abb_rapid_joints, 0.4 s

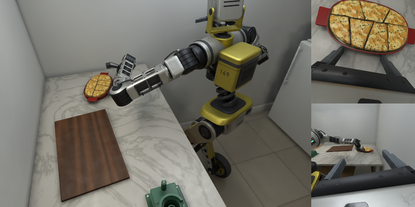R joints -9 48 35 134 -52 66 -50, 313 -200 289, 31 95 -7, 94 -30 18, 110. L joints 40 60 -52 113 -145 91 88, 461 362 19, 37 37 -85, 70 -72 0, 109. Torso joints 356. Base. Camera -505 843 760, 59 -50 -64, -64 -77 0
T_ROB_R: MoveAbsJ [-9.5,47.8,35.0,134.4,-51.5,66.1,-50.5], vmax, fine, tool0;
T_ROB_R: g_MoveTo 110.0;
T_ROB_L: MoveAbsJ [40.1,60.4,-51.6,112.9,-144.8,90.9,87.5], vmax, fine, tool0;
T_ROB_L: g_MoveTo 109.0;
Set_torso [355.5];
Set_base [0.0,0.0,0.0];

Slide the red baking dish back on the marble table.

T_ROB_R: MoveAbsJ [-9.4,47.9,34.9,134.4,-51.5,66.0,-50.5], vmax, fine, tool0;
T_ROB_L: MoveAbsJ [42.6,59.3,-49.8,101.1,-144.2,88.2,84.7], vmax, fine, tool0;
T_ROB_L: g_MoveTo 108.8;
Set_base [0.1,0.1,0.0];
